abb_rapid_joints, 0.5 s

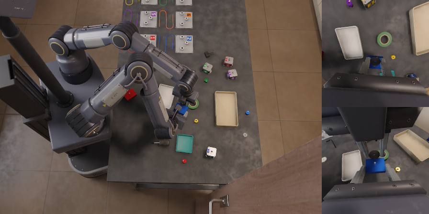R joints -24 60 -65 118 -73 -73 31, 486 -215 91, 52 53 -67, 71 -71 0, 59. L joints -39 76 3 47 -20 71 94, 516 -185 119, 0 0 -100, 71 -70 0, 31. Torso joints 541. Base. Camera 246 -654 1382, 12 35 -93, 95 -31 0
T_ROB_R: MoveAbsJ [-23.9,59.9,-65.5,117.9,-73.4,-72.9,31.4], vmax, fine, tool0;
T_ROB_R: g_MoveTo 59.4;
T_ROB_L: MoveAbsJ [-38.7,75.5,3.3,47.2,-19.5,71.3,93.9], vmax, fine, tool0;
T_ROB_L: g_MoveTo 30.9;
Set_torso [541.2];
Set_base [0.0,0.0,0.0];

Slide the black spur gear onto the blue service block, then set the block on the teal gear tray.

T_ROB_R: MoveAbsJ [-23.9,59.8,-65.5,117.9,-73.4,-73.0,31.3], vmax, fine, tool0;
T_ROB_R: g_MoveTo 49.6;
T_ROB_L: MoveAbsJ [-40.5,75.9,3.3,48.3,-19.2,70.2,96.0], vmax, fine, tool0;
T_ROB_L: g_MoveTo 0.0;
Set_base [-0.1,0.0,0.0];
